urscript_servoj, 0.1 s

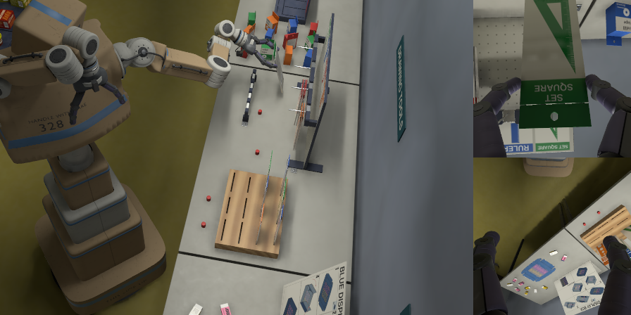R joints 156 -18 -124 50 63 107 -152, 253 49 537, 9 0 -100, 0 100 0, 126, tips 0 -74 146, 0 74 147. L joints 43 54 143 81 -50 -95 -148, 58 851 187, 58 68 -45, -76 65 0, 78, tips 0 49 146, 0 -46 147. Torso joints 577. Base. Camera 1239 -230 1729, -45 36 -82, 54 84 7
servoj([2.7184, -0.3163, -2.1683, 0.8769, 1.0918, 1.8707, -2.6566]) # right
rq_move(0) # right
set_thumb([0.000, -0.074, 0.146]) # right
set_index([0.000, 0.074, 0.147]) # right
servoj([0.7485, 0.9418, 2.5011, 1.4151, -0.8649, -1.6580, -2.5870]) # left
rq_move(97) # left
set_thumb([0.000, 0.049, 0.146]) # left
set_index([0.000, -0.046, 0.147]) # left
set_torso([0.577])
set_base([0.000, 0.000, 0.0000])

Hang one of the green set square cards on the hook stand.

servoj([0.6493, 0.8857, 2.3175, 1.3921, -0.7824, -1.6299, -2.4383]) # left
rq_move(129) # left
set_thumb([0.000, 0.037, 0.146]) # left
set_index([0.000, -0.029, 0.146]) # left
